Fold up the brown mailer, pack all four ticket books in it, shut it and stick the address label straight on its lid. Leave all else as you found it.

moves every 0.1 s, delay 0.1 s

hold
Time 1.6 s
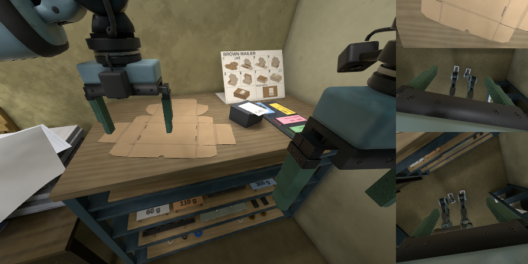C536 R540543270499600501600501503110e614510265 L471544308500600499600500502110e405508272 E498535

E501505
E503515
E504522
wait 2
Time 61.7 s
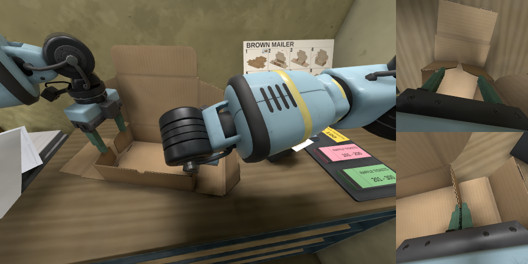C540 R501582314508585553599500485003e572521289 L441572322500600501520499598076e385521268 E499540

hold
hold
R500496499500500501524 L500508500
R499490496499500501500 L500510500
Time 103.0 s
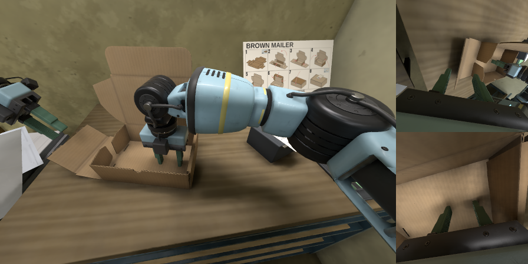C540 R481589315500600501599501486050e553535292 L404567324557582493581443489050e367541253 E499540

L516524500499500500480e498505497
L519528500500500502500
L518524500500500503500
L511515500500500502500
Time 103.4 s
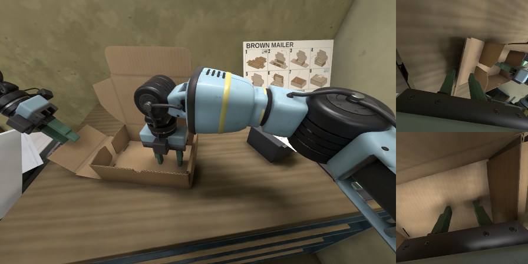C540 R481589315499600501599501486050e553535292 L411576323555583493583445489030e366543252 E499540

hold
hold
L499501501500500500470
hold
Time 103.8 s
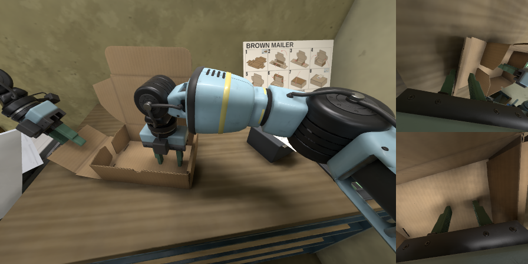C540 R481589315500600501599501486050e553535292 L412579323554584493583445489030e366544252 E499540

hold
hold
hold
hold
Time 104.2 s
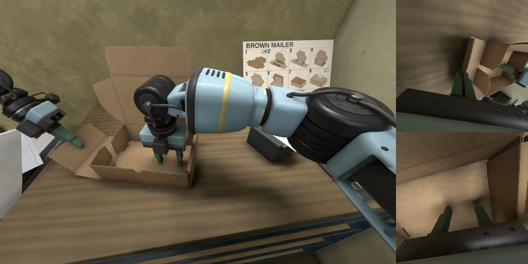C540 R480589315499600501599501486050e553535292 L413579323555584493583445489002e366544252 E499540

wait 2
L503494501501500511500
L508487500503500522500
L513481500503500527500
L515480499503500527500
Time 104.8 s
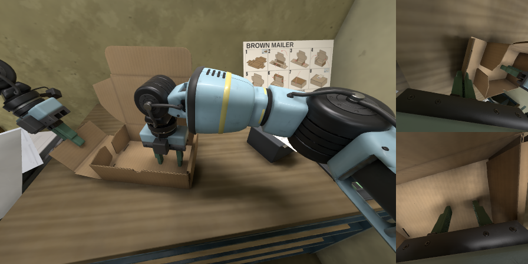C540 R481589315499600501599501486050e553535292 L415576322540591495591459489002e367541254 E499540

L518480499503500525500e518476519
L520481499503500522500
L522483499502501518500
L522485498502501514500e521474515
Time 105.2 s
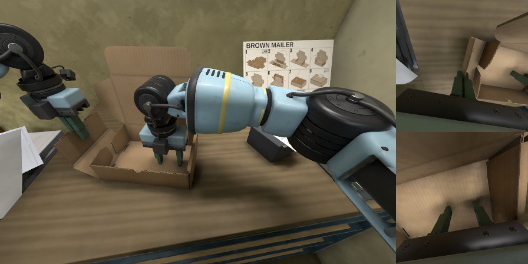C540 R481589315500600501599501486050e553535292 L422567321503600500599497488002e375531262 E499540

L522488498501500510500
L521490498501500506500
L520492499
L518494499e510490505
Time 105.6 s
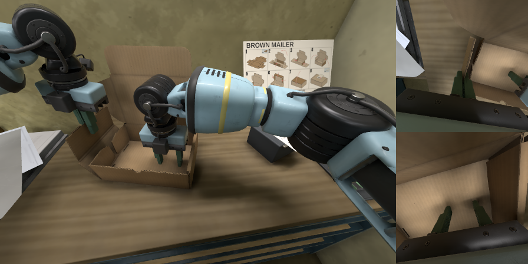C540 R481588315499600501599501486050e553535292 L432562320486599502598514488002e383523268 E499540

L512496500e507489502
Le502495500
L501496501
L500498501500500500540
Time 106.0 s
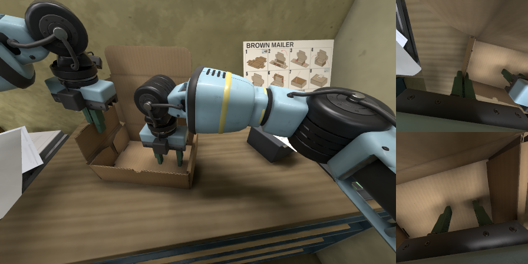C540 R481589315499600501599501486050e554535292 L437561320486599502598514488002e386520270 E499540

L498497501500500500540
L496495502500501498536
L490486503499501491500
L483478505498500483500
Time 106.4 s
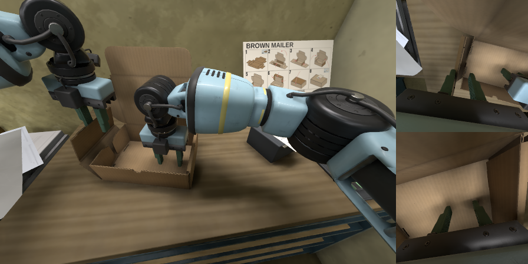C540 R481589315499600501599501486050e553535292 L436559320487599502598513487038e386520269 E499540

L472481507498500477500
L463490508499500474481
L457501509500499475500
L456510509501499476500
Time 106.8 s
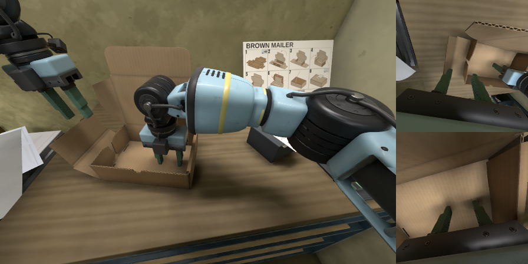C540 R481589315499600501599501486050e553535292 L425551322518598500597482487043e376525262 E499540

L460521509502498477500
L467529508501498478500e483524479
L478529506501499482500e488518485
L487523504501499488500
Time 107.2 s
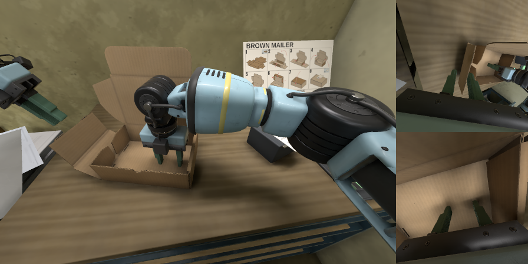C540 R481589315499600501599501486050e554535292 L408559325551586502585449489026e367535252 E499540

L494514503500499494500
L498505502
hold
hold
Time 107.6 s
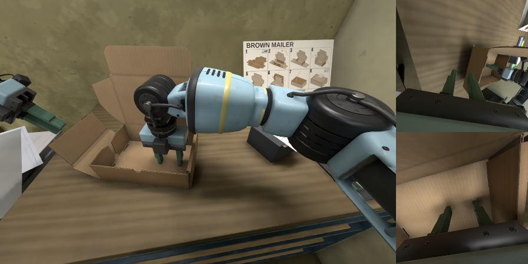C540 R481588315499600501599501486050e554535292 L404565326561579503579440490026e365539250 E499540

hold
hold
L516517500499500492500
L531531499498500485508
